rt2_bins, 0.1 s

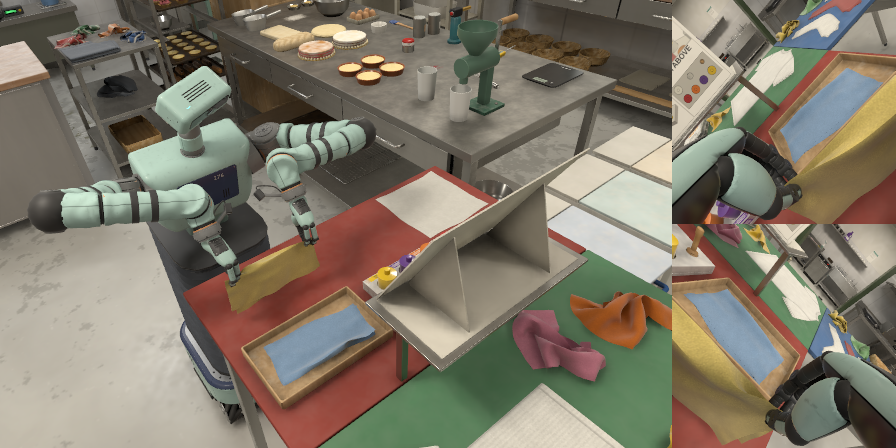R 492 -109 994, -2 0 -100, 100 -1 -2, 1, tips 13 33 103, 18 45 104, 3 48 104. L 492 104 993, -1 0 -100, -100 0 1, 0, tips 13 -35 103, 18 -47 104, 3 -48 104. Base. Camera 1370 -368 1828, -66 43 -62, 59 80 -7

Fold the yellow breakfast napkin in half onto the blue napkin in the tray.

0 134 128 125 128 129 129 255 128 128 128 128 128 128 128 128 128 134 128 125 128 130 127 255 128 128 128 128 128 128 128 128 128 128 128 128
